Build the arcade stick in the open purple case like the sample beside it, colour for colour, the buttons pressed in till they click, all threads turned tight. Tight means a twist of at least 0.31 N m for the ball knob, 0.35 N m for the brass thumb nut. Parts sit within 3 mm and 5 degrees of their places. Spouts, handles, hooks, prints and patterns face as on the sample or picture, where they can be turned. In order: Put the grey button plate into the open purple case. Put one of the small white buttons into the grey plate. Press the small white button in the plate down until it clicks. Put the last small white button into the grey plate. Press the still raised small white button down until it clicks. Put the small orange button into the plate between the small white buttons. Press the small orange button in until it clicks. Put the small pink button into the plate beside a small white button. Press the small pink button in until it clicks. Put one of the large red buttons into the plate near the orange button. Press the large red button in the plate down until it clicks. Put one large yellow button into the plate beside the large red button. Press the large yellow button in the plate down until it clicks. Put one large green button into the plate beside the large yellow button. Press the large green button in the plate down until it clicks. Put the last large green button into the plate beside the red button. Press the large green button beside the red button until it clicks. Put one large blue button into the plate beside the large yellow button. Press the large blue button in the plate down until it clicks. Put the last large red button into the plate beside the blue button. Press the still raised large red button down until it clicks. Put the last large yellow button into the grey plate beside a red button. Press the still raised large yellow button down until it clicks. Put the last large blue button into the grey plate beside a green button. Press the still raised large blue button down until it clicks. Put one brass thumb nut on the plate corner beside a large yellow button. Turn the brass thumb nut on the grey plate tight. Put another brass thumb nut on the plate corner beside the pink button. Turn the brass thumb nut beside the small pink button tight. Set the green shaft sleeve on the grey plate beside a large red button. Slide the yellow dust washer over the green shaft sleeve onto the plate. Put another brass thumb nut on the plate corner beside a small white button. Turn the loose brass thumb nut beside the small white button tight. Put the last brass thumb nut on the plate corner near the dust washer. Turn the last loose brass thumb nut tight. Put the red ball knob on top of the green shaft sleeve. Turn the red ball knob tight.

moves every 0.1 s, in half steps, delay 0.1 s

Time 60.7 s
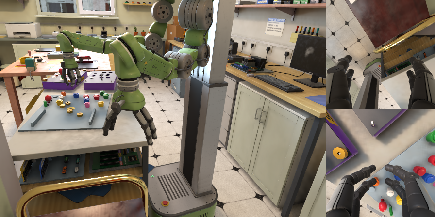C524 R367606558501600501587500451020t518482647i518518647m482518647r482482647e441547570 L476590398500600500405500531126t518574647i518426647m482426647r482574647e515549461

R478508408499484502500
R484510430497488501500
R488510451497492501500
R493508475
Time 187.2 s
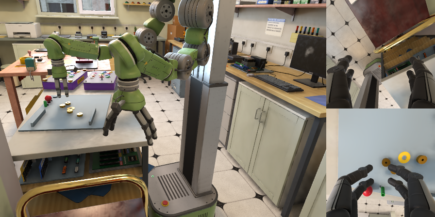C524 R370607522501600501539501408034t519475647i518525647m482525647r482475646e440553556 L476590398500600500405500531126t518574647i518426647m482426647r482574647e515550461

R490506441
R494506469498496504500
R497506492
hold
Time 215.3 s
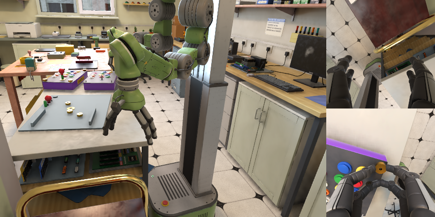C524 R416606656506599487592500540017t518484645i518517645m482504640r482495640e468545611 L476590399500600500405500531126t518574647i518426647m482426647r482574647e515550461

R502498501502508501500
R496498498502546501500
R490498498500590500500
R487498501499614502500
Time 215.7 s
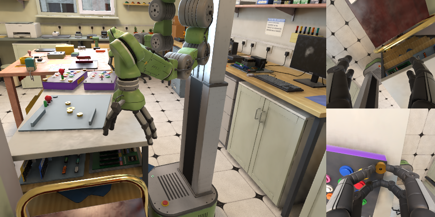C524 R415606656503599487598500520017t518484645i518517645m482504640r482495640e469547611 L476590399500600500405500531126t518574647i518426647m482426647r482574647e515550461

R488498503499618502500
R489498506500618500500
R490498509500618500500
R491498511500618500500
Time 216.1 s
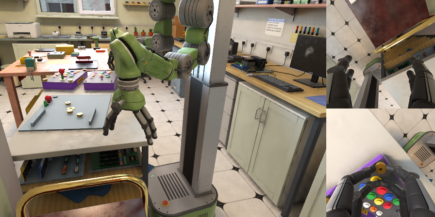C524 R412606656492599489581500441017t518484645i518517646m482504640r482495640e471554610 L476590399500600500405500531126t518574647i518426647m482426647r482574647e515550461

R494498513500618500500
R496498515502620501500e507524490
R500498515502620501500e506516487
R504498517500618500500e502518490 Le498500499
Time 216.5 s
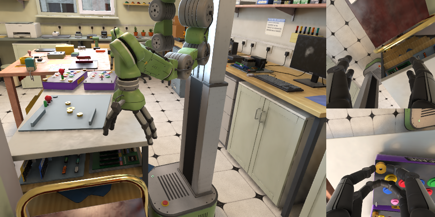C524 R410606659486599499510500400017t518484645i518518645m482504640r482495640e472560608 L476590399500600500405500531126t518574647i518426647m482426647r482574647e515550461

R506498516500618500500
R509498515500618500500
R512498514500620500500
R513498510500620500500
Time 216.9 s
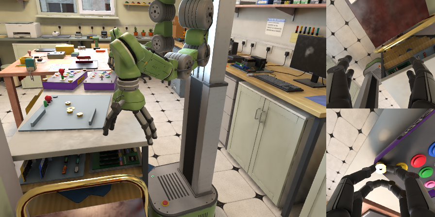C524 R411606663490599509433500426017t518484645i518518645m482504640r482495640e473564607 L476590399500600500405500531126t518574647i518426647m482426647r482574647e515550461

R516498509500618500500
R517498505500618500500
R517498501501620498500
R516498498501620498500
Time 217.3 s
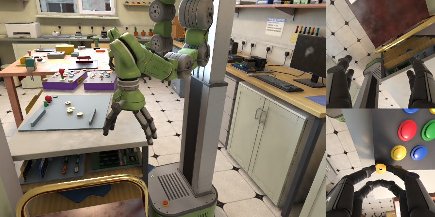C524 R415606664500599514400500501017t518484645i518517646m482504640r482495640e471566607 L476590398500600500405500531126t518574647i518426647m482426647r482574647e515550461

R515500496500618500500
R514498493500618500500e486488512
R513498490500614500500t500533481i500453467m500467475r500533476
R509500493500592500500t500512495i500481492m500487493r500513493
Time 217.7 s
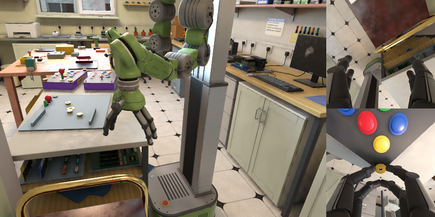C524 R418606662511599509434500575017t518484645i518517646m482504640r482495640e468566608 L476590398500600500405500531126t518574647i518426647m482426647r482574647e515550461

R507498494500566500500t500499500i500500501m500500501r500501500
R506498496498540499500t500499500i500501500m500501500r500499500e496488505 Le500502500
R503500497498522499500t500499500i500502500r500499500
Rt500499499i500502499m500501499r500499499
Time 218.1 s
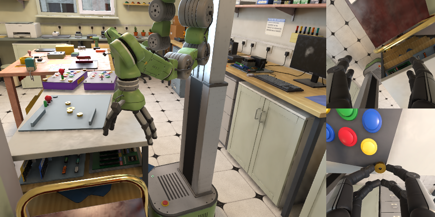C524 R418606661514599504470500596023t518480646i518519646m482506642r482493641e467564610 L476590399500600500405500531126t518574647i518426647m482426647r482574647e515550461

Rt500496500i500505500m500507501r500493501
Rt500494500i500505500m500513503r500488503
Rm500514504r500487504
R502498501500498500500t500498501m500512504r500489504
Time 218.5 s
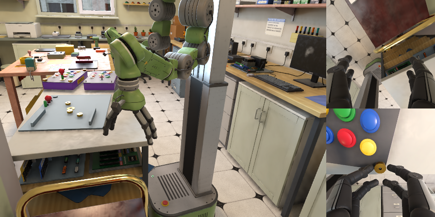C524 R418606661514599504472500596032t518476646i518523646m482514643r482485643e466563610 L476590399500600500405500531126t518574647i518426647m482426647r482574647e515550461

R501494503500478500500r500493503
R501492507499452502500m500504502
R498490510499420502500m500502501r500497501
R493488510500398500500m500502500
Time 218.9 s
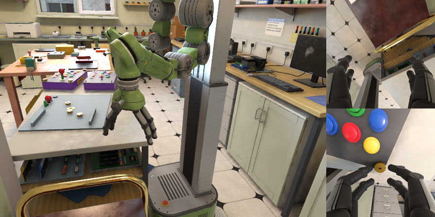C524 R418606662512599506451500587034t518475647i518525646m482524647r482476647e467563610 L476590399500600500405500531126t518574647i518426647m482426647r482574647e515550461

R490492509500388500500
R489496506500386500500
R489498506502386501500
R488498503502386501500
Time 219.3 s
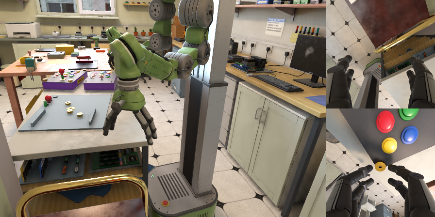C524 R415604664504599513404500526034t518475647i518525646m482525646r482475647e469563608 L476590399500600500405500531126t518574647i518426647m482426647r482574647e515550461

R487498499500386500500
R487498494500386500500
R489500491500384500500
R489500491500384500500
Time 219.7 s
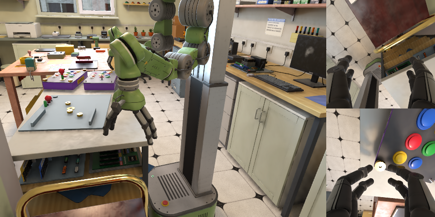C524 R412604663493599512415500448034t518475647i518525646m482525646r482475647e471563606 L476590399500600500405500531126t518574647i518426647m482426647r482574647e515550461

R491498490500386500500
R497498488500386500500
R500498485500384500500
R501498483500384500500
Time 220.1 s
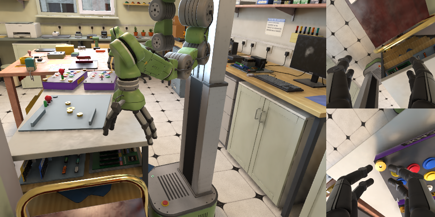C524 R410604661487599503480500402034t518475647i518525646m482525646r482475647e472561607 L476590399500600500405500531126t518574647i518426647m482426647r482574647e515550461

R504498485500386500500
R508498486500386500500
R510498487500384500500
R511498489500384500500
